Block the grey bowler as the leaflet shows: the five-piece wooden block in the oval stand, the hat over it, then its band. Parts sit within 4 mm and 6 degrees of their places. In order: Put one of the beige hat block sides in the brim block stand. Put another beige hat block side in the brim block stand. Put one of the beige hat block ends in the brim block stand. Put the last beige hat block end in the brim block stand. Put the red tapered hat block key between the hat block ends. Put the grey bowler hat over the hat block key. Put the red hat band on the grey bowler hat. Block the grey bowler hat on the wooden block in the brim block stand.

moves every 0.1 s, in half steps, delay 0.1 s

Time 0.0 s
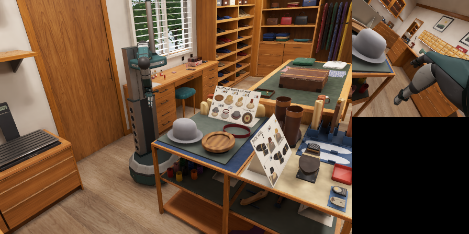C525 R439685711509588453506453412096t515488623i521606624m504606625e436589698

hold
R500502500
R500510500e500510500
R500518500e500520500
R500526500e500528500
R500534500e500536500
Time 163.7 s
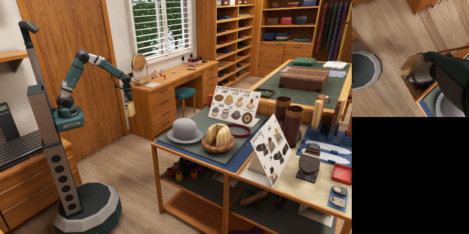C525 R391676688478580444530560574075t512546624i524635606m503637616e336563659

B500500451
B500500443
B500500435
R500498497 B500500429
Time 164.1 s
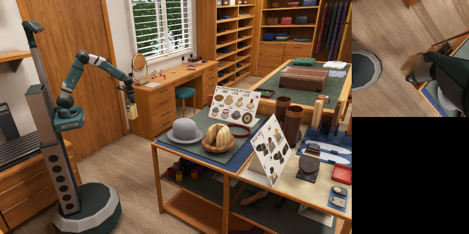C525 R397675675471580447538560570075t512546624i524635606m503637616e340563651

B500500425
B500500422
B500500420
B500500419
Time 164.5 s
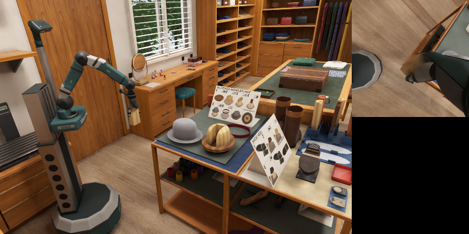C525 R405675645459580456554560559075t512546624i524635606m503637616e343563638

B500500420
B500500424
B500500429
B500500435
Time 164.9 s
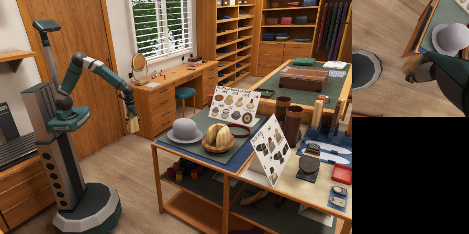C525 R405675616450580466566560545075t512546624i524635606m503637616e343563624

B500500442
B500500451
B501500461
B501501471
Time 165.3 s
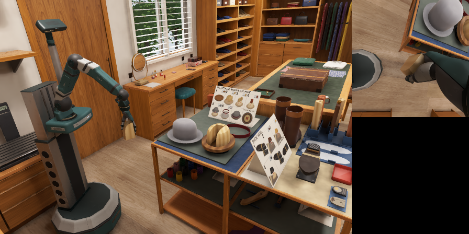C525 R401675595445580476573560532075t512546624i524635606m503637616e342563613

R501500501 B500501481
R500498503
R500498503
hold
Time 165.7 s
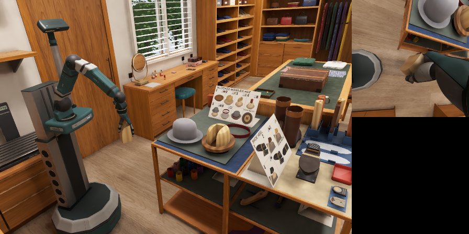C525 R399675588443580479575560528075t512546624i524635606m503637616e341563609

hold
R500498500
hold
hold
hold
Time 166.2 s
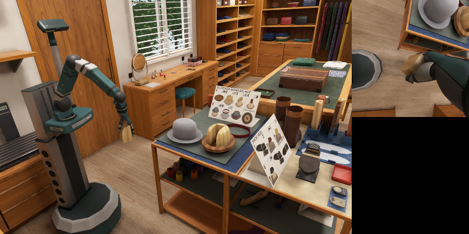C525 R399675588444580479575560528075t512546624i524635606m503637616e341563610

B500500500
B504500498
B512500495
B521500491
B530500486
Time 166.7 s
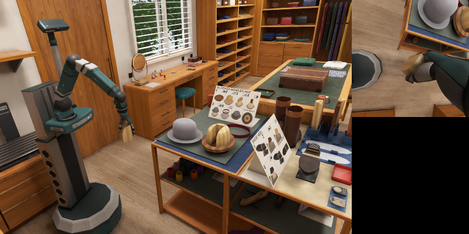C525 R400675588444580479575560528075t512546624i524635606m503637616e343563609

B537499481
B545499478
B552498477
R501500499 B557498476
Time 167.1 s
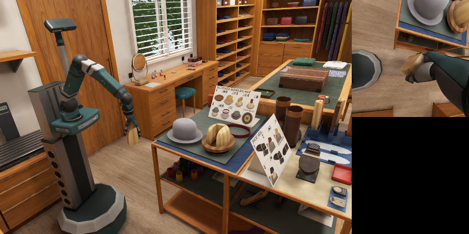C525 R413675578443580481576560525075t512546624i524635606m503637616e356563601

B562498475
B566498474
B569497473
B571497473
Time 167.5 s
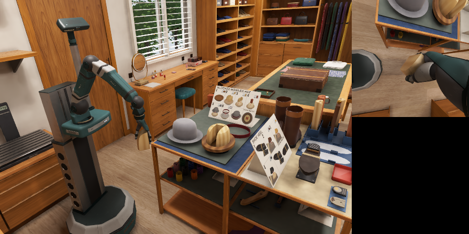C525 R434675559442580486578560519075t512546624i524635606m503637616e378563587

B571498475
B571498475
B570498474
B568498475
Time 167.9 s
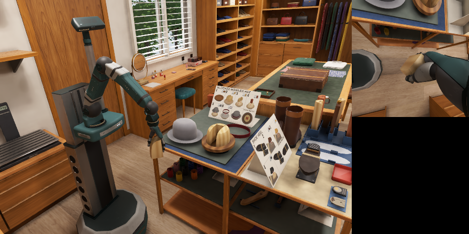C525 R456675536441580490579560513075t512546624i524635606m503637616e403563568

B563498477
B558498479
B552498482
B546499484
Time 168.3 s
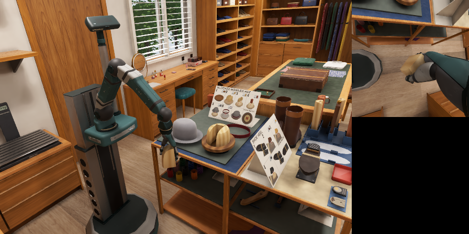C525 R474675513440580495579560507075t512546624i524635606m503637616e424563549

B539499487
B532499489
R499498501 B523499492
B514499496
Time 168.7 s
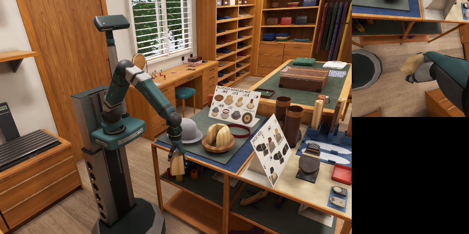C525 R485676498440580498580560503075t512546624i524635606m503637616e436563537

B506499499
hold
hold
hold
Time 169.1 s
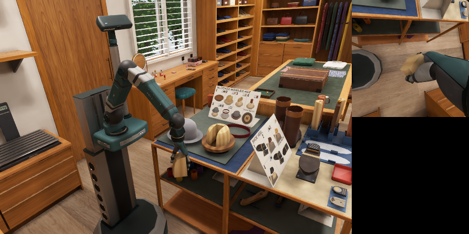C525 R488675496440580498580560503075t512546624i524635606m503637616e439563534

hold
R509498514500496500500 B500500500
R519496532500492500500
R532494550500488500500
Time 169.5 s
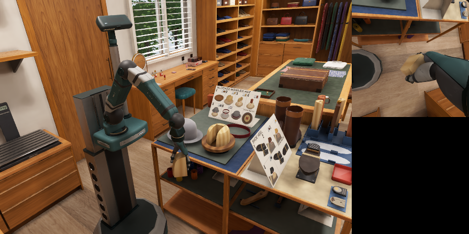C525 R488675496440580497580560504075t512546624i524635606m503637616e439563535

R541492564500484500500
R549490576499482499500
R555490585499480499500
R555490588500480500500
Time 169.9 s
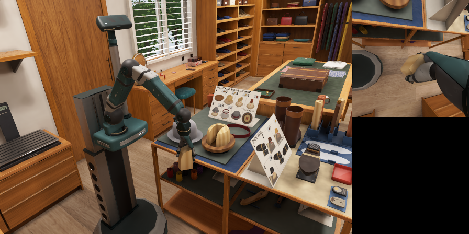C525 R495674507440580492579560511075t512546624i524635606m503637616e442563540

R555490588500478500500
R555490588500478500500
R556490589500478500500
R556490589500480500500
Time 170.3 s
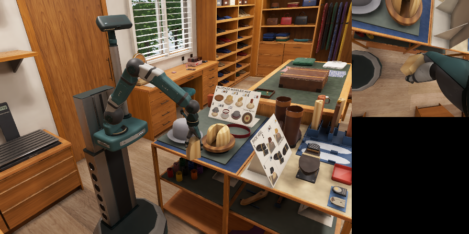C525 R508672525442580482576560524075t512546624i524635606m503637616e447564548

R556490586500480497500
R556490586500480497500
R555492588500478500500
R555490588500478500500
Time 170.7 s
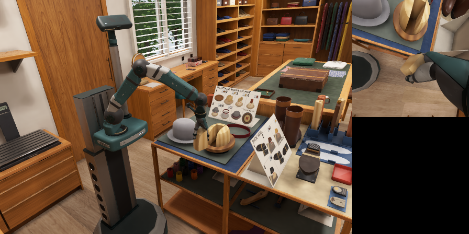C525 R522670546447580472571560537075t512546624i524635606m503637616e454568555

R555490588500478500500
R555490588501480499500
R556490586500480497500
R556490586500478497500
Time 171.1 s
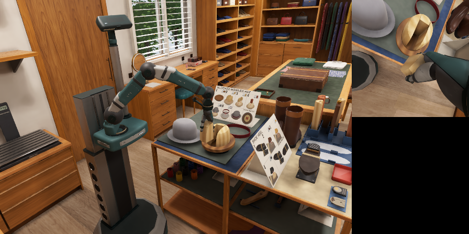C525 R534668565452580464564560548075t512546624i524635606m503637616e462574564

R552492585500478500500
R547492578500480500500
R541492567501484499500
R531494549501488499500
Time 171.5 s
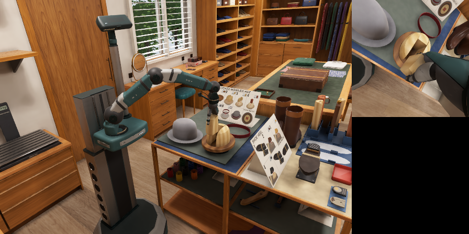C525 R546666582458580457555560557075t512546624i524635606m503637616e470584572

R521496531500492500500
R510498515
hold
hold
